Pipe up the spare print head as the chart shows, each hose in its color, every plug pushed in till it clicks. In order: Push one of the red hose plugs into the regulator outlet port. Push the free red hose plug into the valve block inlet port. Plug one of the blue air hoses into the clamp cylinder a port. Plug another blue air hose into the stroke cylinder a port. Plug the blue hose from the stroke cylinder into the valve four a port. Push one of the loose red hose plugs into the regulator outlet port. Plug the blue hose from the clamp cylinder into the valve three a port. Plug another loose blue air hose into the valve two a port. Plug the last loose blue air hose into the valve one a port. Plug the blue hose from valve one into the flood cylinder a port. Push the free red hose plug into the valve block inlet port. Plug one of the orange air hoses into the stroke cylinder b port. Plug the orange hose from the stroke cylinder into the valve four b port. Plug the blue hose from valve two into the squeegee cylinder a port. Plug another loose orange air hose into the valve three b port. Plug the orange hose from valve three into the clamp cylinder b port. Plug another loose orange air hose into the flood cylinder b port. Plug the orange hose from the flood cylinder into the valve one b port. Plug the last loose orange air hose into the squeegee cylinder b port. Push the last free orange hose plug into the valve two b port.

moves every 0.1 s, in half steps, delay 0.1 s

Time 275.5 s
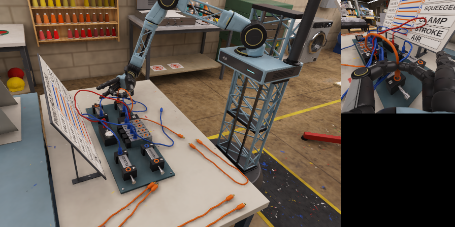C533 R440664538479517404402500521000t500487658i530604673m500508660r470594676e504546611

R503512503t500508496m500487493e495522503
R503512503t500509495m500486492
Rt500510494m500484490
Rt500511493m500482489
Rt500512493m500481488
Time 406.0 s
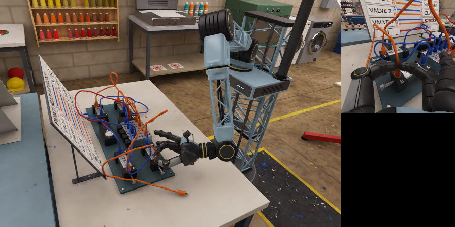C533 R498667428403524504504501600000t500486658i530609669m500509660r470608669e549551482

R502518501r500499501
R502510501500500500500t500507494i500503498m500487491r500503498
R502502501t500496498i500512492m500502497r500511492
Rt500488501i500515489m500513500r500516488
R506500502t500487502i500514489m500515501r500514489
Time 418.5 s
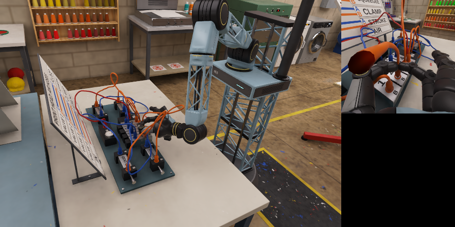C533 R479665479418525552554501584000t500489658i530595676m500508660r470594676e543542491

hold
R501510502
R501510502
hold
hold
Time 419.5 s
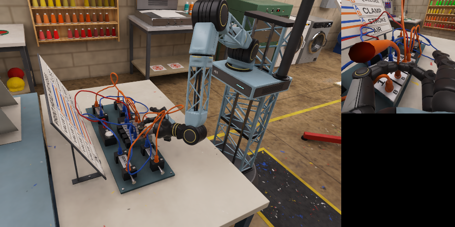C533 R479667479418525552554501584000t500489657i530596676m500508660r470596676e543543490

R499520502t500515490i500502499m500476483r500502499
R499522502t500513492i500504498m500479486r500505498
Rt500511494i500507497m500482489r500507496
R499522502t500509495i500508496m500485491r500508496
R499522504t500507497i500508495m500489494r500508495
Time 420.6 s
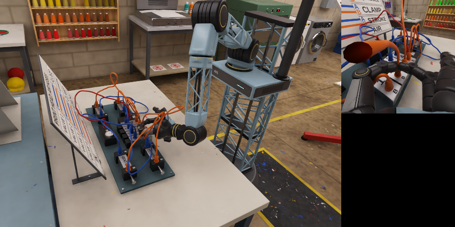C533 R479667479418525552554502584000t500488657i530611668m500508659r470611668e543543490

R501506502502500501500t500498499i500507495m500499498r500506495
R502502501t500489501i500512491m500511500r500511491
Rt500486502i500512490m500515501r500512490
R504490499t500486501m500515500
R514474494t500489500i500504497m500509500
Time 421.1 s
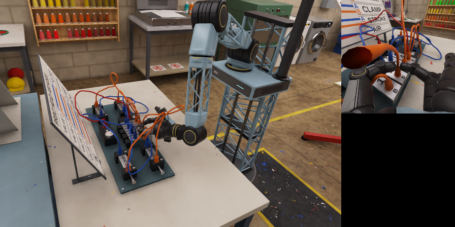C533 R479667479418525552554501584017t500479658i530622659m500519660r470622659e543543490

R524460489t500492499m500503500
R531456488
R535458496t500498500
R543464505t500502501m500499500
R556474515t500504501e511482505
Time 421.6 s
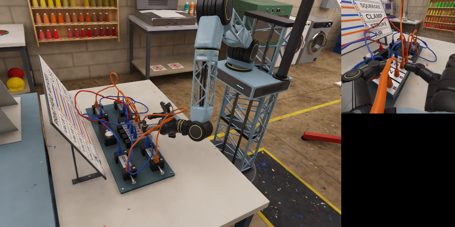C533 R486657477418524552553501585031t500470657i530625657m500524660r470624657e549534492

R573484529
R583490538t500503500
R588490541
R589490544
R587488545500502500500
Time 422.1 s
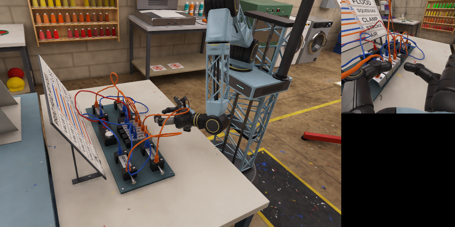C533 R504653484417524551553501585027t500474658i530625657m500524660r470624657e555527493

R584488547
R584488547
R580490545
R574490544
R558490535e510492501
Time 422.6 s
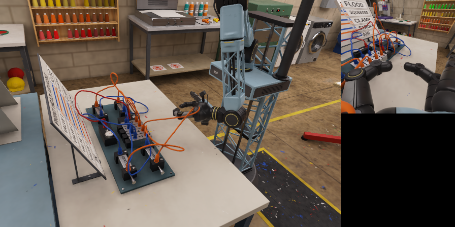C533 R524650495419524553555500584026t500474658i530625657m500524660r470624657e562524492

R536492519
hold
hold
hold
R502502501
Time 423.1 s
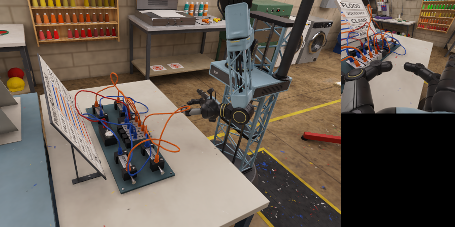C533 R530648498418524552554501584026t500474658i530625657m500524660r470624657e564522492

hold
R501504498
hold
hold
R502502501
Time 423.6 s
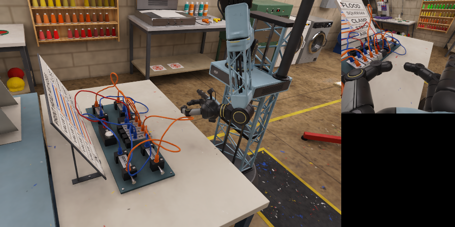C533 R530649498418524552554501584026t500474658i530625657m500524660r470624657e564522492

hold
hold
hold
hold
hold
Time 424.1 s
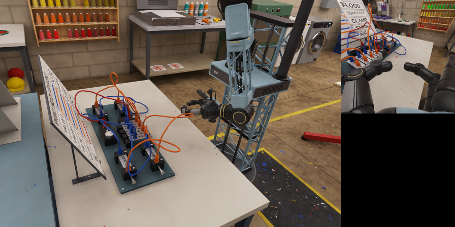C533 R530649498418524552554501584026t500474658i530625657m500524660r470624657e564523492

hold
R493480523496502501500
R484460545492502500500
R472452579486506498500
R465460602483510495500
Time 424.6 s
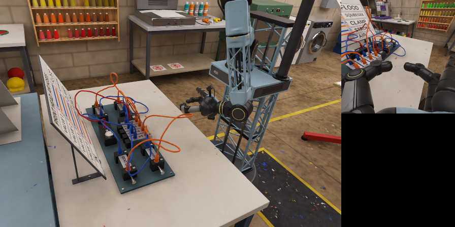C533 R527644503418526552554504584026t500474658i530625657m500524660r470624657e564514500

R456476616478516491500
R454488622471518485500e471430621
R457498619468522482500e475432628
R459500613468524480500
R462502605468526480500e516438613
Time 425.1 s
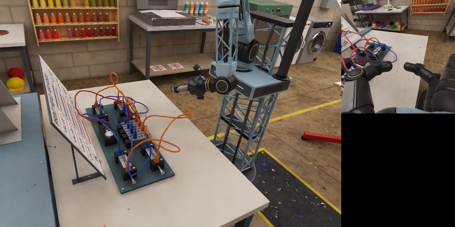C533 R517640532430546555567516572026t500474658i530625657m500524660r470624657e560495530

R463502602469528478500e535442598
R464504598470528476500e532452593
R464506596470528474500
R464508598472530475500
R464508598473530477500
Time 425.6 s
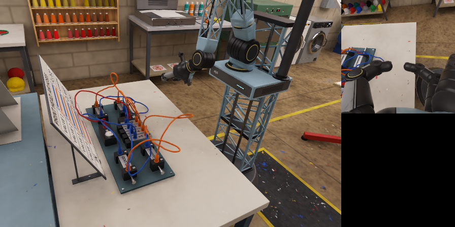C533 R508642557455571554586517549026t500474658i530625657m500524660r470624657e569483555

R464508596477528478500
R464510596480526477500
R463512600482526478500
R463512602483524480500
R466510592486518485500
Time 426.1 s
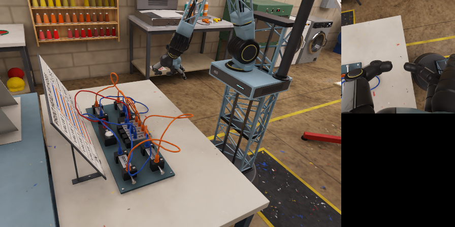C533 R500645581483587547597506524026t500474658i530625657m500524660r470624657e565482570

R472508577491512489500
R483506549
R495504522501502498500
hold
hold
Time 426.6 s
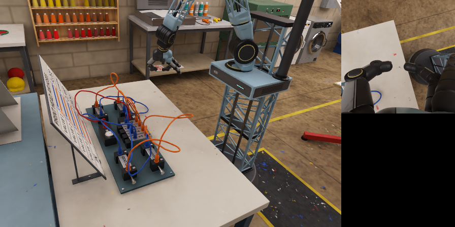C533 R495646594493590543599500516026t500474658i530625657m500524660r470624657e561483576

hold
hold
hold
R501500502
R503500503
hold
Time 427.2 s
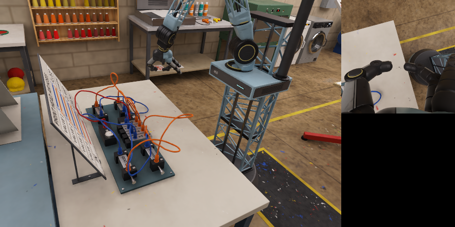C533 R495646594492590543599501516026t500474658i530625657m500524660r470624657e561483576

hold
R502500501
hold
hold
hold
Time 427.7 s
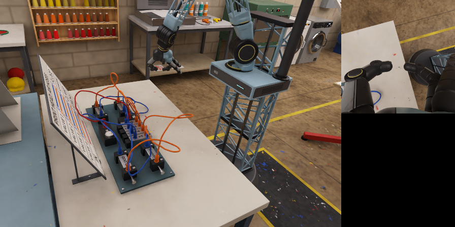C533 R495646594492590543599501516026t500474658i530625657m500524660r470624657e561483576

hold
hold
hold
hold
hold
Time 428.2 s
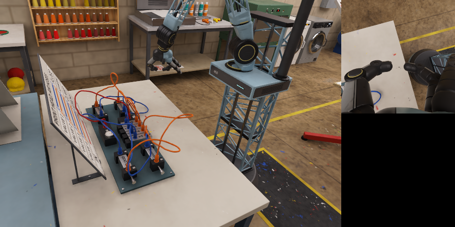C533 R495646594492590543599501516026t500474658i530625657m500524660r470624657e561483576

done
